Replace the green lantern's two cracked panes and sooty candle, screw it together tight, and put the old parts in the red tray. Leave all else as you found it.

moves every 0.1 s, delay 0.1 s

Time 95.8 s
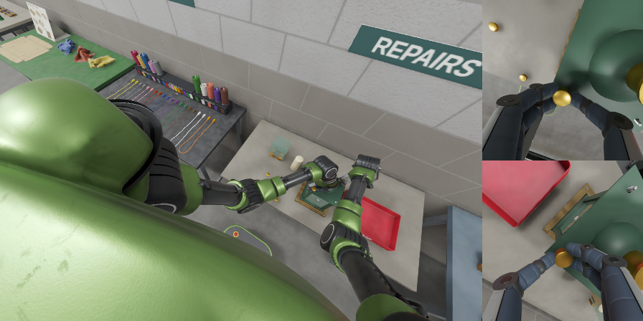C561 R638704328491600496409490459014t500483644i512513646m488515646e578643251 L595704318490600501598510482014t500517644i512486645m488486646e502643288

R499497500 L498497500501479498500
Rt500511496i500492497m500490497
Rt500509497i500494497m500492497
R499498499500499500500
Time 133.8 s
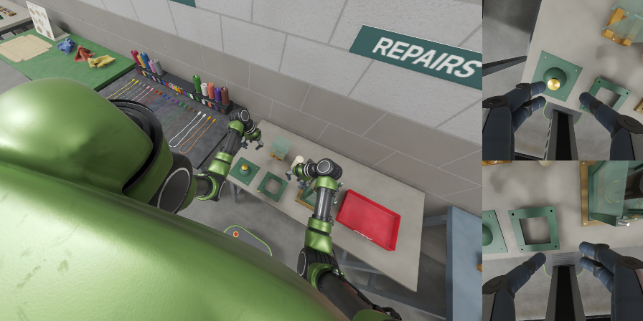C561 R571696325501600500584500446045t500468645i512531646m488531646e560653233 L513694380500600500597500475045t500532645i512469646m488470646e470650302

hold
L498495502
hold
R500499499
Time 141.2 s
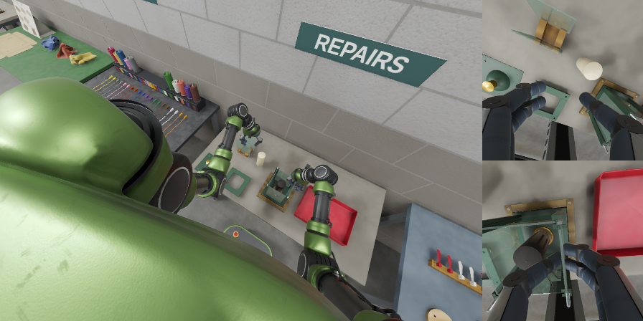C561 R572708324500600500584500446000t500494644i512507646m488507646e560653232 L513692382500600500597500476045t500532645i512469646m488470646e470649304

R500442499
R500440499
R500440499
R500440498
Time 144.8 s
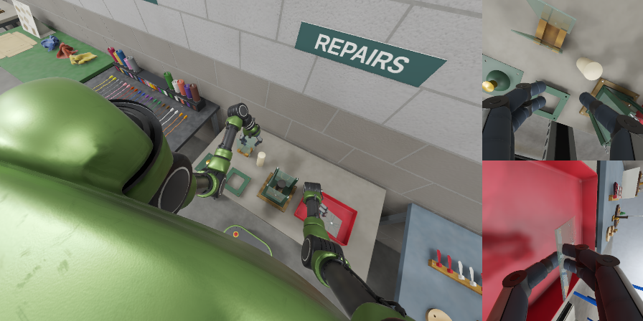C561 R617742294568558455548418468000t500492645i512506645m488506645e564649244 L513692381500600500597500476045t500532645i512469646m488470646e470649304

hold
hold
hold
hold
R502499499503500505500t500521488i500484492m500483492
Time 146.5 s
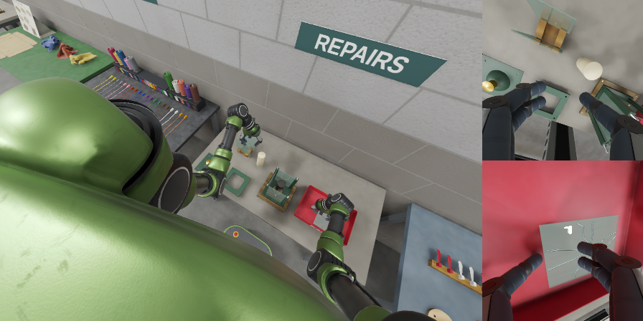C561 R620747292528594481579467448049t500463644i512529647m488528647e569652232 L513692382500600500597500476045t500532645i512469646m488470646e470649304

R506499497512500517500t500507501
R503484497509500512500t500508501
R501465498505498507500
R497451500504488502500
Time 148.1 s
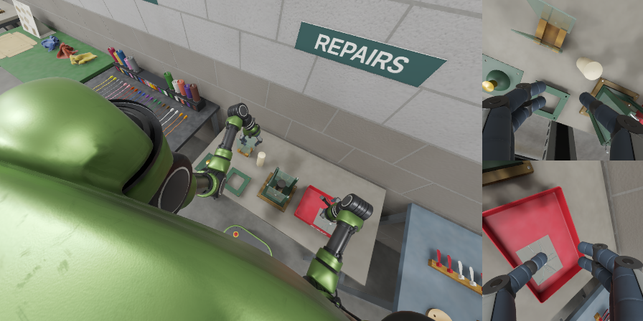C561 R611704295534584541562447557042t500470645i512529646m488529647e553656212 L513692382500600500597500476045t500532645i512469646m488470646e470649304

R472468508486447474500
R468473509485447475500
R466477510484447476500
R462483512483446477500
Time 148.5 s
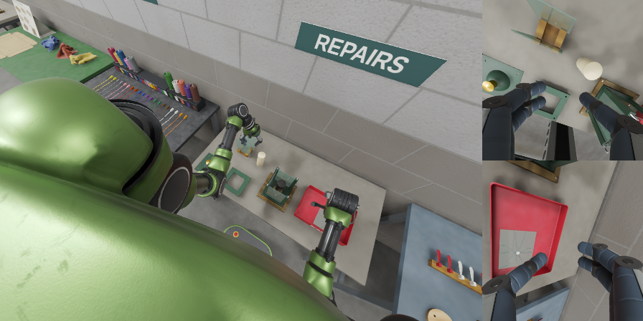C561 R603694298532581550506446584042t500470645i512529646m488529647e551655208 L513692382500600500597500476045t500532645i512469646m488470646e470649304

R460487513482446479500
R457492514481446481500
R455495515481445483500
R454497515480445485500
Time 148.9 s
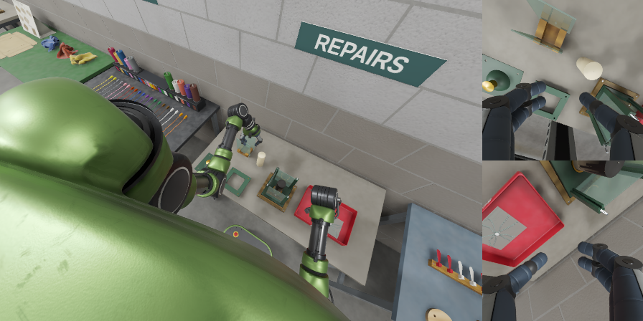C561 R591690302522584550448467579042t500470645i512529646m488529647e552655206 L513692382500600500597500476045t500532645i512469646m488470646e470649304

R454498515480444486500
R455499514480444487500
R457501514481443489500
R460502513482443490500
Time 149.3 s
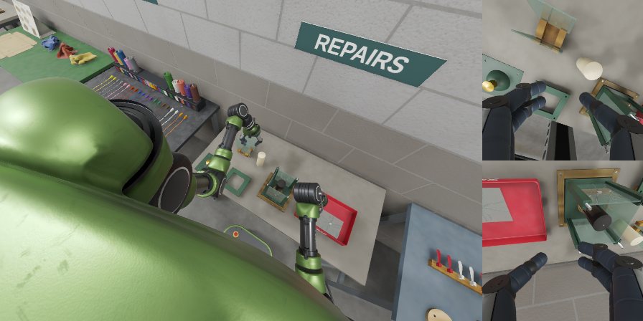C561 R577689307509591541409491540042t500470645i512529646m488529647e553655207 L513692382500600500597500476045t500532645i512469646m488470646e470649304

R463504513483443492500
R462508513484442493500
R461514513485441495500
R463523512488441496500
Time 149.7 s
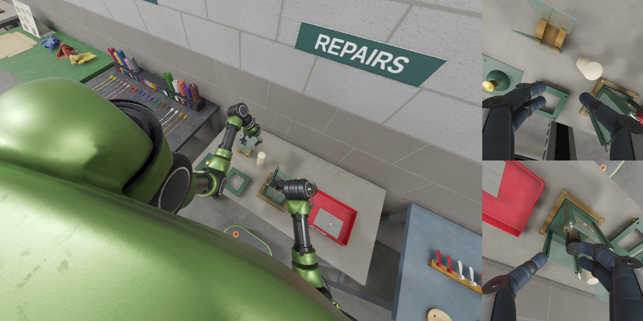C561 R565691311498597525402503482042t500470645i512529646m488529647e553655210 L513692382500600500597500476045t500532645i512469646m488470646e470649304

R469530511491443498500
R477534508495451499500
R485534505498462500500
R491534502500475500500
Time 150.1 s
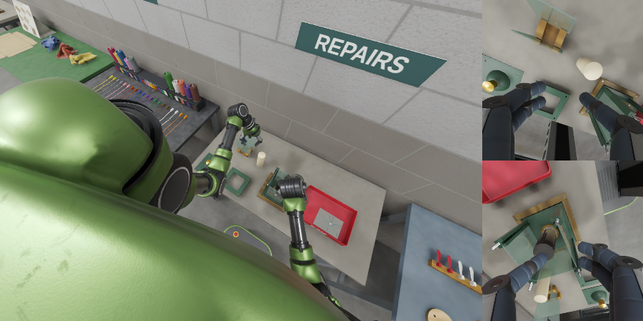C561 R554700315491599508433500426042t500470645i512529646m488529647e553655211 L513692382500600500597500476045t500532645i512469646m488470646e470649304

R496534500
R498532499
R500528498
R500520498
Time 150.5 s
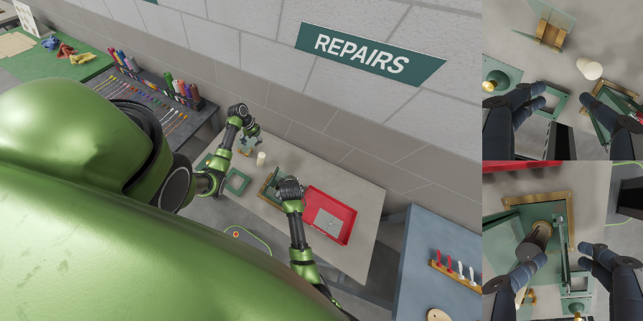C561 R552709315490599506446500416042t500470645i512529646m488529647e553656211 L513692382500600500597500476045t500532645i512469646m488470646e470649304

hold
hold
hold
hold
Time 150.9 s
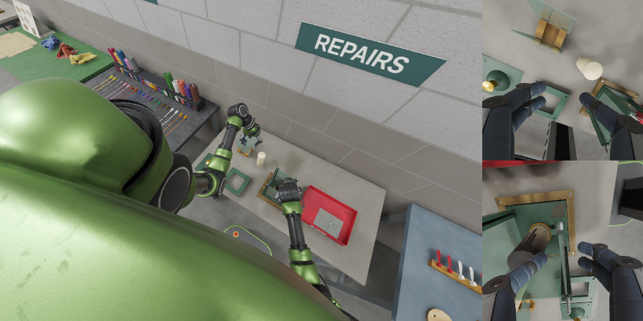C561 R552714315490599507446500416042t500470645i512529646m488529647e553655210 L513692382500600500597500476045t500532645i512469646m488470646e470649304

hold
Rt500505500i500495500m500495500
hold
Rm500495500
Rt500505500i500495500m500495500
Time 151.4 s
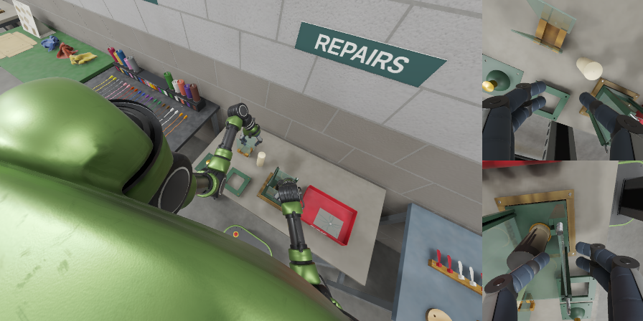C561 R552714315490599507446500416034t500474645i512525646m488525647e553655210 L513692382500600500597500476045t500532645i512469646m488470646e470649304

Ri500495500m500495500
Rt500504500i500495500m500495500
Rt500504500i500495500m500495500
Rt500504500i500495500m500495500
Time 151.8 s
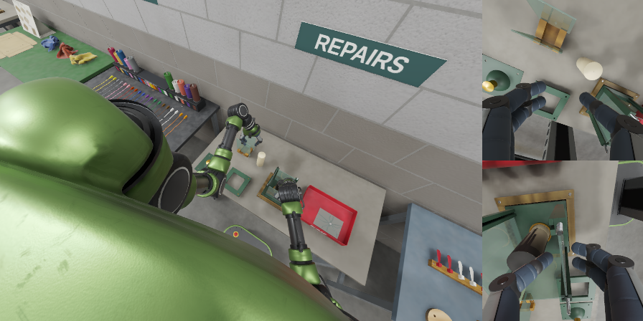C561 R552714315490599507446500416024t500478645i512520646m488519647e553655210 L513692382500600500597500476045t500532645i512469646m488470646e470649304

Rt500504500i500495500m500495500
Rt500504500i500495500m500495500
Rt500504500i500495500m500495500
Rt500504500i500495500m500494500
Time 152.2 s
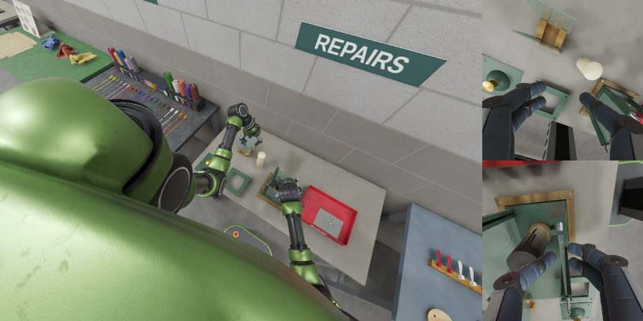C561 R552714315490599507446500416014t500483645i512514647m488514647e553655210 L513692382500600500597500476045t500532645i512469646m488470646e470649304

Rt500504500i500495500m500494500
Rt500504500i500495500m500494500
Rt500504500i500495500m500494500
Rt500504500i500495500
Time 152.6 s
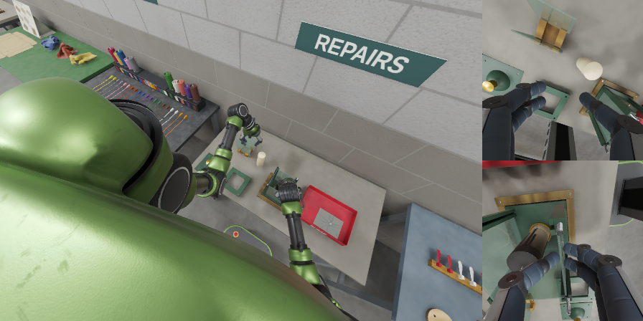C561 R552714315490599507446500416003t500488645i512509647m488508647e553655210 L513692382500600500597500476045t500532645i512469646m488470646e470649304

Rt500505500i500496500m500499499
Rt500507497i500495497m500492496
Rt500521488i500483491m500481490
Rt500532476i500473483m500471482
Rt500534474i500471482m500469480
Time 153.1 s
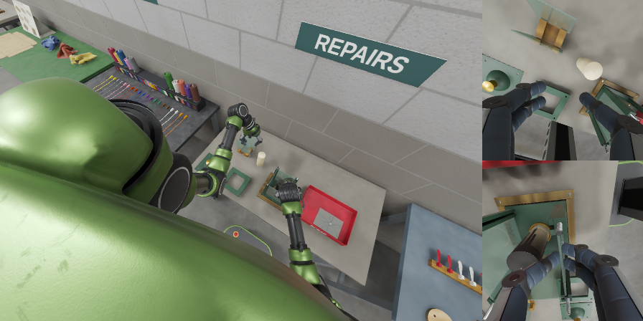C561 R552714315490599507446500416000t500491645i512506646m488506647e553655210 L513692382500600500597500476045t500532645i512469646m488470646e470649304

R501499499i500471482m500468480
R501495499t500533476i500471482
R502488499
R501478499
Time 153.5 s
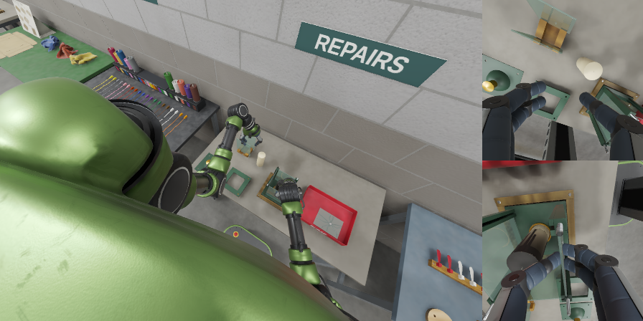C561 R552714315490599506446500416000t500492644i512506646m488505646e553655210 L513692382500600500597500476045t500532645i512469646m488470646e470649304

R501467499
R501457499
R500449499
R500444499
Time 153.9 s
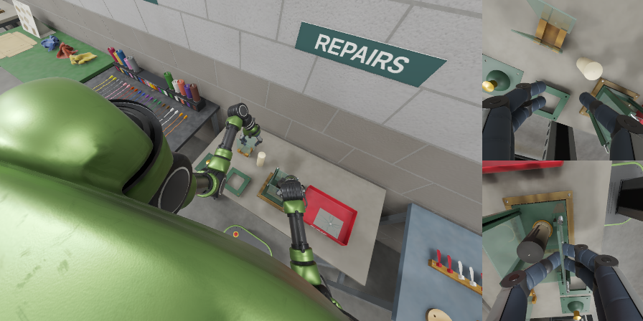C561 R552703315490599507446500416000t500492644i512506646m488506646e553656210 L513692382500600500597500476045t500532645i512469646m488470646e470649304

R500441499
R500440499
R500439498
R502440498
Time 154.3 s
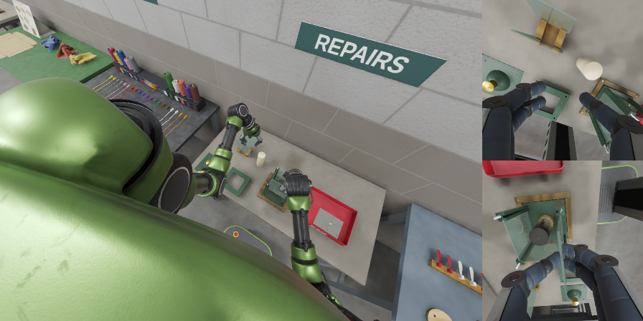C561 R552685315490599507446500416000t500492644i512506646m488505646e553655214 L513692382500600500597500476045t500532645i512469646m488470646e470649304

R504441497
R512449493499504502500
R522463488499510505500
R533478483498517509500
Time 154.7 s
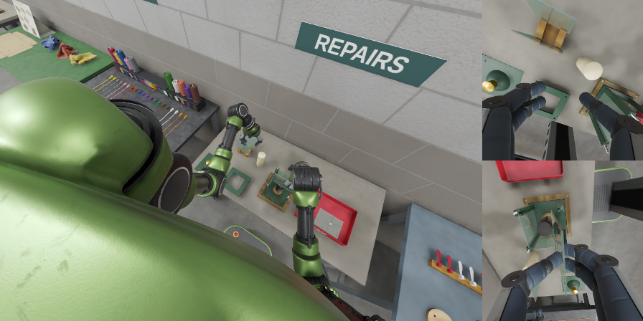C561 R554670314489599507445500417000t500493643i512506646m488505647e553655219 L513692382500600500597500476045t500532645i512469646m488470646e470649304

R542489479498521511500
R548495477497523513500
R551498475497523513500
R551501475497524513500
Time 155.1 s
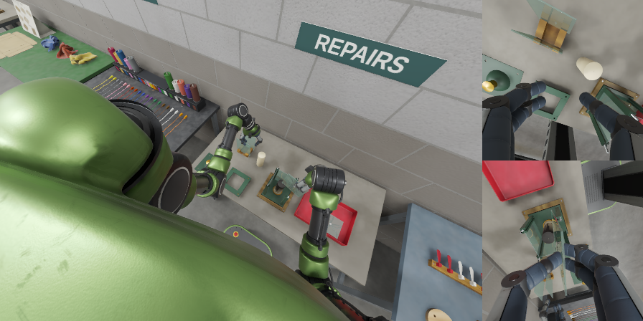C561 R566667309479597508429490430000t500493643i512506646m488505647e554655219 L513692382500600500597500476045t500532645i512469646m488470646e470649304

R550503475497524512500t500532477i500470481
R547506476497524512500
R545510477497524512500
R543515478497524513500
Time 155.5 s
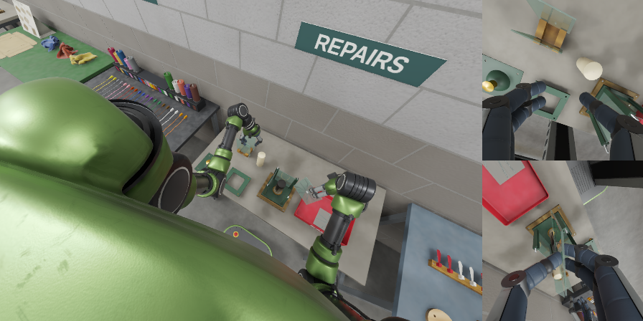C561 R581668302468594511416478450000t500493643i512506646m488505647e555655218 L513692382500600500597500476045t500532645i512469646m488470646e470649304

R541521479497524513500
R538526480497524513500
R535531482497524512500
R532536483497524512500
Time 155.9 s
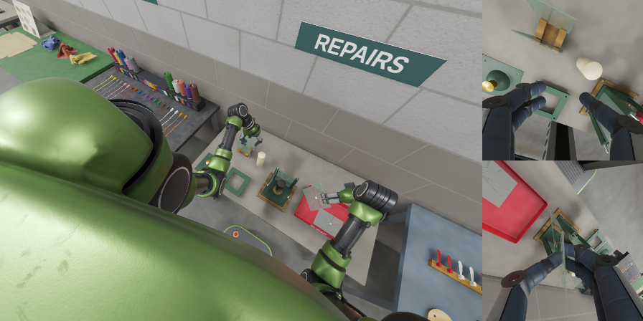C561 R593674296459589518411464473000t500493643i512506646m488505647e556655217 L513692382500600500597500476045t500532645i512469646m488470646e470649304

R529540484498524512500
R527544485498524512500
R527546485498524512500
R526547485497524513500
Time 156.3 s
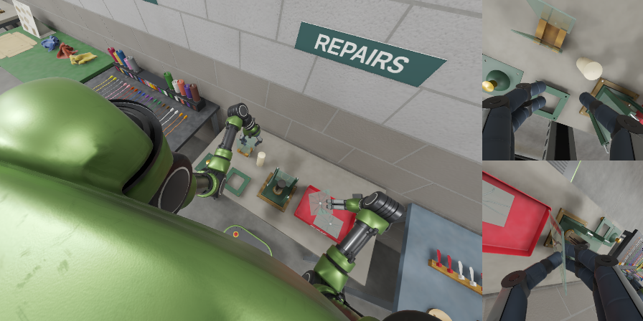C561 R602686292453584526412452497000t500493643i512506646m488505647e557655216 L513692382500600500597500476045t500532645i512469646m488470646e470649304

R526547486497524513500
R526547486497524513500
R525548486497524512500t500531478i500470480m500468479
R524547486497523512500
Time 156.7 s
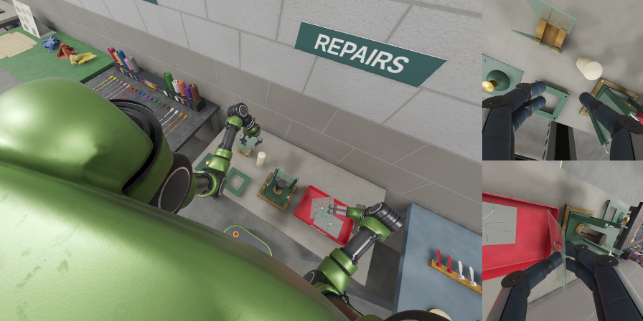C561 R610701289449578536422440520000t500493643i512506646m488506647e558655217 L513692382500600500597500476045t500532645i512469646m488470646e470649304

R521544487498522511500
R518540489498518509500
R512537492499513506500
R508535495
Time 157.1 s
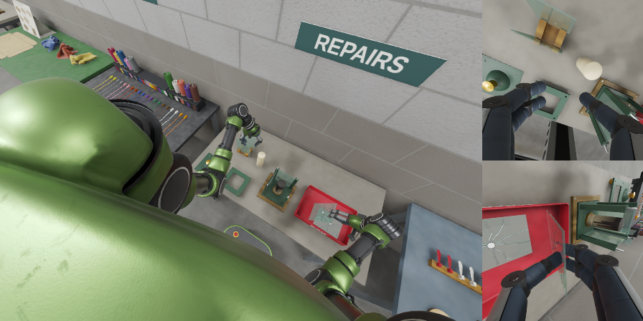C561 R616714285449573545436433537000t500493643i512506646m488505647e561655218 L513692382500600500597500476045t500532645i512469646m488470646e470649304

R504534497
R502533497500502501500
R503530496502501503500
R505527495504501506500
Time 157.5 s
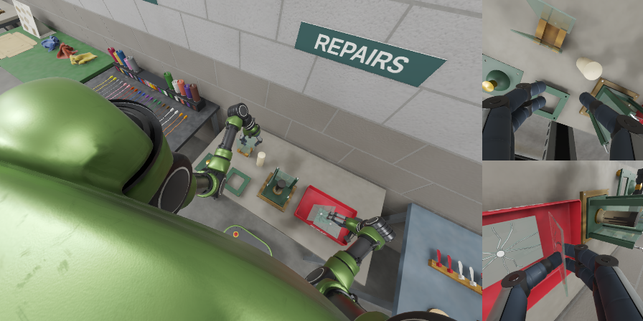C561 R618725285450572548439431540000t500493643i512506646m488506647e564655219 L513692382500600500597500476045t500532645i512469646m488470646e470649304

R507524493506500509500
R510524492506500510500
R512524491507500510500
R512524491505500509500
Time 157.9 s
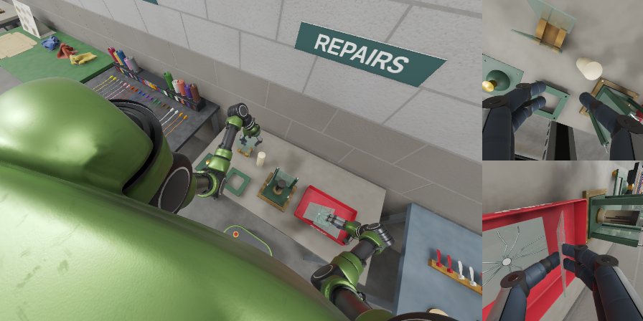C561 R621732283443564552446424536000t500492644i512505645m488505646e570653222 L513692382500600500597500476045t500532645i512469646m488470646e470649304

R510525491504500506500
R509524493
R507524493
R505519495
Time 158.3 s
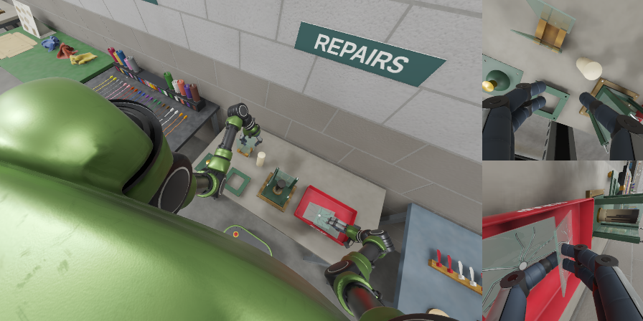C561 R624740281439557555452418532000t500491644i512505645m488504646e580651225 L512692382500600500597500476045t500532645i512469646m488470646e470649304

R503512496i500472482m500471481
hold
hold
Rt500535476m500471482
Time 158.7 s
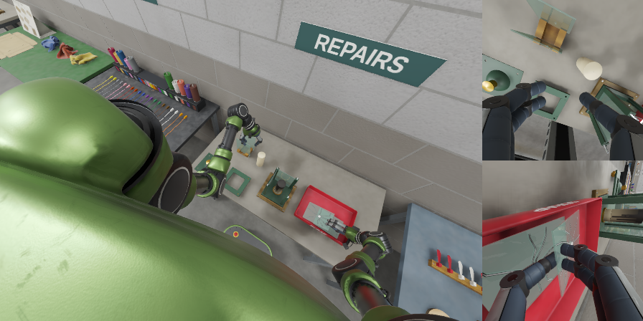C561 R625744280439557555453418532000t500490645i512505645m488504645e585648226 L512692382500600500597500476045t500532645i512469646m488470646e470649304

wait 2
R498500501497500495500t500520490i500485493m500485493
R497499502494499491500t500500499i500499500m500499500
R495499503490499485500t500499500i500501500m500501500
R493499503488500482500t500498499i500503500m500503500
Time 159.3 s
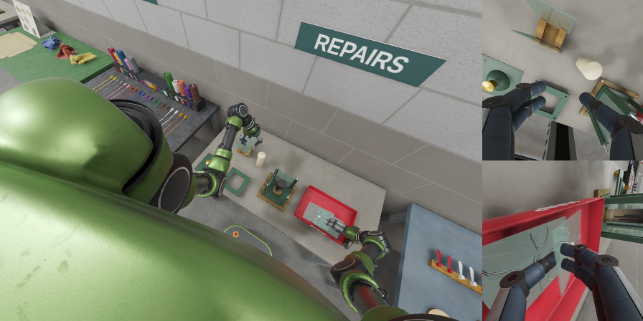C561 R625744280440560554450420533000t500488645i512505645m488504646e583649226 L512692382500600500597500476045t500532645i512469646m488470646e469649304

R492499503487500479500t500499499i500504500m500505500
R492500504486500478500t500494499i500511500m500513500
R493501504486500478500t500484500i500522501m500522501
R493502504486500478500t500473499i500528501m500526501
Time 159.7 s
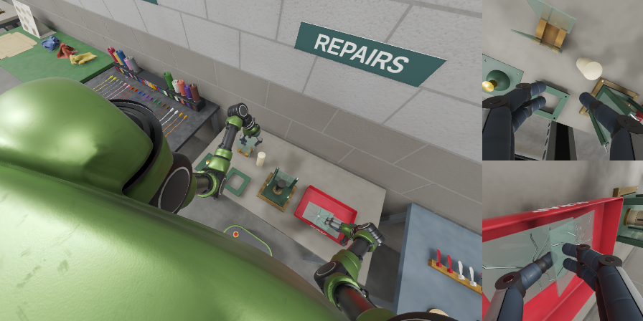C561 R623745281454577544436436543009t500483645i512509645m488509646e571653223 L513692382500600500597500476045t500532645i512469646m488470646e470649304

R494502504486500478500t500470498i500523501m500523501
R493502504486500478500t500475497m500514500
R493503503486500478500t500478498
R493505503486500479500i500502500
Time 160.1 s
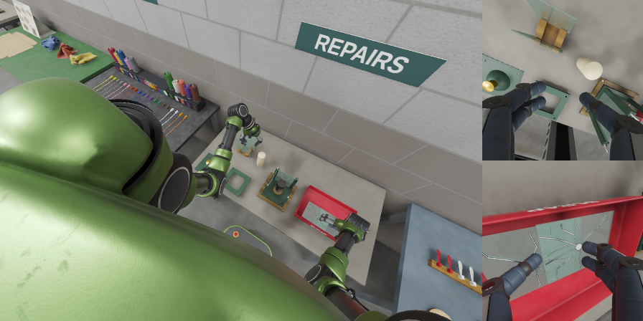C561 R622745282473591532423460550059t500459644i512536646m488535647e563655221 L513692382500600500597500476045t500532645i512469646m488470646e470649304

R494505503487500481500t500490500
R495502502489500483500t500497501
R497485502493500488500t500506502
R498467501496500493500t500514502
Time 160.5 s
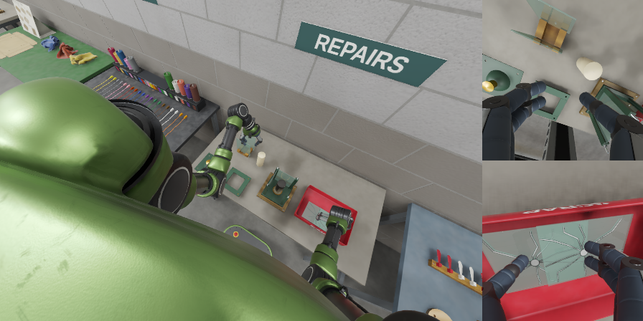C561 R621747283493598518418484554076t500444643i512538646m488538647e560655221 L513692382500600500597500476045t500532645i512469646m488470646e470649304

R497447501498497496500t500515502
R495436502498494499500
R493429504498491499500
R492427505498488500500
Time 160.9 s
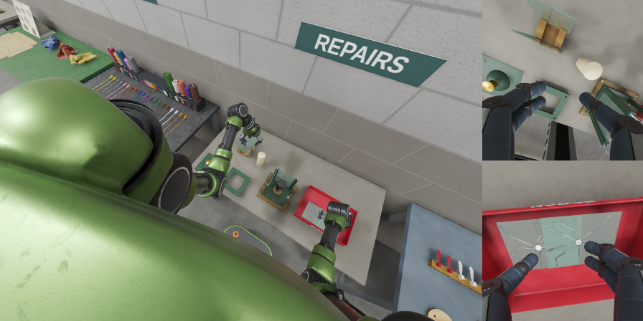C561 R620735284500599514416492553062t500459645i512538646m488538647e557655217 L513692382500600500597500476045t500532645i512469646m488470646e470649304

R491426507498487500500
R489426508498485500500
R483428511497484500500
R477432516497483500500
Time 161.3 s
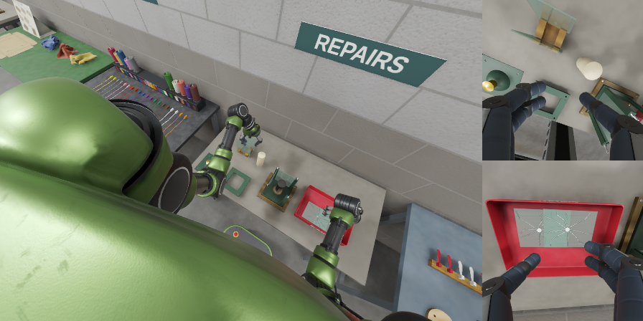C561 R618713286499599512410494542060t500460646i512538646m488538647e554655214 L513692382500600500597500476045t500532645i512469646m488470646e470649304

R466442524497483500500
R457454531497483500500
R449469537497483500500
R444482541498484500500
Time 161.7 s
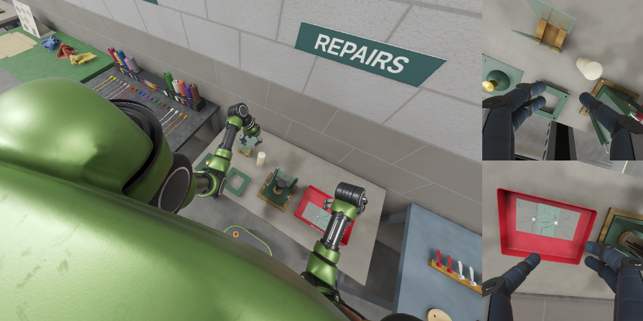C561 R609694292498600509404496526060t500460646i512538646m488538647e555655216 L513692382500600500597500476045t500532645i512469646m488470646e470649304

R441491543498485500500
R439496544498485500500
R439498544498485500500
R439500544498485500500
